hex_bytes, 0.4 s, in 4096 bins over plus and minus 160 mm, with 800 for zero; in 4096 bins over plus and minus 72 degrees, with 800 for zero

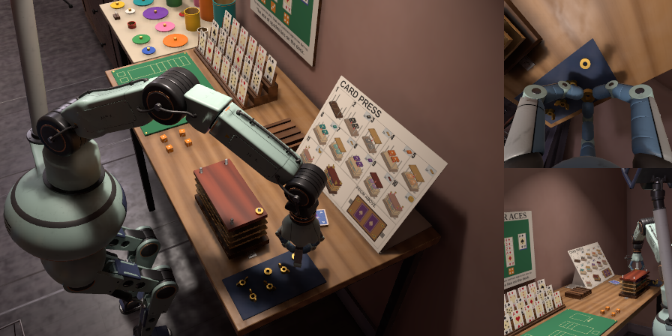R 114 1014 711, 0 100 0, 79 0 -61, 16, tips 0 -16 132, 14 8 132, -13 7 132. Base. Camera 1079, 0 71 71, 100 0 0

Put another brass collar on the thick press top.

8444F9502800800800FED800800800800800800800800800800800800
